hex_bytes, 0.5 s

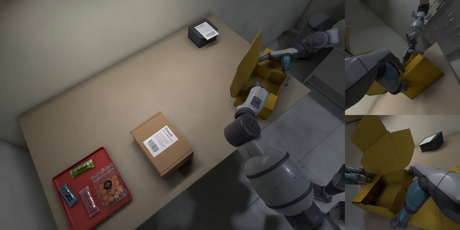R 417 743 569, -43 49 -76, -87 1 49, 119, tips 21 -25 145, 30 143 144, 6 141 148. L 287 685 420, 7 81 58, -54 52 -66, 35, tips 22 -30 153, 30 -87 155, 6 -84 154. Base. Camera 776, -4 89 45, 100 4 0

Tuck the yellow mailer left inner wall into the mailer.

8008008008008008000008008008008008008008008008008588849243965F98B8C848037B38018017E7805800808801800800800
